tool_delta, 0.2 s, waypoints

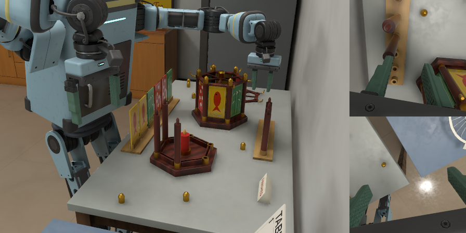R -172 318 736, 0 100 0, -54 0 -84, 110. L 322 455 1258, 0 100 0, -91 0 41, 42. Base. Camera 690, 0 42 91, 100 0 0

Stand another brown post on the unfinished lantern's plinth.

R500500500500500500500 L486473511501500520500 B500500500
